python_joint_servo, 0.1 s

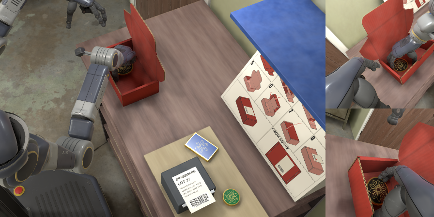R joints -38 33 -12 66 4 -58 4, 468 202 780, 5 4 -100, 69 72 6, 81, tips 15 1 124, 23 96 125, 6 97 125, -10 40 61, -22 39 55. L joints 83 35 -52 104 64 -97 -21, 406 335 906, -8 -24 -97, -94 34 0, 96, tips 15 12 123, 23 -106 124, 6 -106 125, -10 -40 66, -22 -39 59. Torso joints 559. Base. Camera 210 -648 1878, 24 48 -84, 90 -45 0
right.servo_j([-0.663, 0.575, -0.213, 1.155, 0.067, -1.012, 0.062])
right.gripper.move(0.081)
right.move_thumb(0.015, 0.001, 0.124)
right.move_index(0.023, 0.096, 0.125)
right.move_middle(0.006, 0.097, 0.125)
right.move_ring(-0.010, 0.040, 0.061)
right.move_little(-0.022, 0.039, 0.055)
left.servo_j([1.445, 0.608, -0.903, 1.819, 1.126, -1.689, -0.368])
left.gripper.move(0.096)
left.move_thumb(0.015, 0.012, 0.123)
left.move_index(0.023, -0.106, 0.124)
left.move_middle(0.006, -0.106, 0.125)
left.move_ring(-0.010, -0.040, 0.066)
left.move_little(-0.022, -0.039, 0.059)
torso.move(0.559)
base.move(0.000, 0.000, 0.000)

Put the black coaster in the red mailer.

right.servo_j([-0.663, 0.585, -0.213, 1.194, 0.067, -1.068, 0.066])
right.move_index(0.024, 0.096, 0.125)
right.move_middle(0.006, 0.098, 0.126)
right.move_ring(-0.010, 0.040, 0.063)
right.move_little(-0.022, 0.039, 0.060)
left.move_thumb(0.015, 0.012, 0.124)
left.move_little(-0.021, -0.039, 0.058)
